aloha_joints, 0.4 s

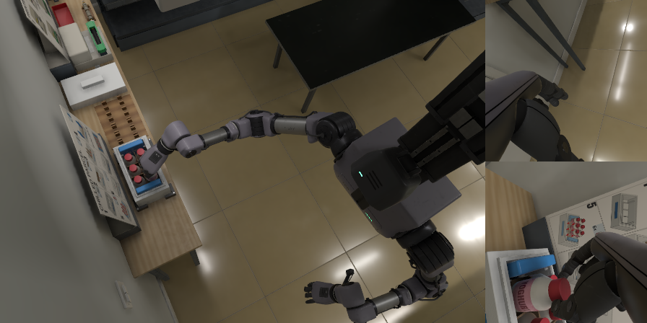R joints 19 42 90 44 -60 -38, 597 -536 1030, 31 -34 -89, 86 50 11, 14, tips 15 26 124, 22 65 126, 5 45 63, -12 43 55, -28 40 51. L joints -24 24 128 -150 85 150, 241 204 872, -22 25 -94, -67 66 33, 96, tips 15 12 123, 26 -105 124, 5 -106 125, -16 -106 122, -40 -102 103. Torso joints 527. Base. Camera 633 24 2369, -25 -28 -93, -84 53 7
[-0.418, 0.418, 2.236, -2.620, 1.487, 2.618, 1.00, 0.015, 0.012, 0.123, 0.026, -0.105, 0.124, 0.005, -0.106, 0.125, -0.016, -0.106, 0.122, -0.040, -0.102, 0.103, 0.340, 0.730, 1.576, 0.764, -1.044, -0.669, 0.15, 0.015, 0.026, 0.124, 0.022, 0.065, 0.126, 0.005, 0.045, 0.063, -0.012, 0.043, 0.055, -0.028, 0.040, 0.051, 0.527, 0.000, 0.000, 0.000]

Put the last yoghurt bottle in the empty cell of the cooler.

[-0.418, 0.417, 2.236, -2.621, 1.488, 2.618, 1.00, 0.015, 0.012, 0.123, 0.026, -0.105, 0.124, 0.005, -0.106, 0.125, -0.016, -0.106, 0.122, -0.040, -0.102, 0.103, 0.314, 0.681, 1.505, 0.746, -0.965, -0.726, 0.00, 0.018, 0.037, 0.121, 0.021, 0.055, 0.122, 0.005, 0.045, 0.063, -0.012, 0.043, 0.056, -0.028, 0.041, 0.051, 0.527, 0.000, 0.000, 0.000]
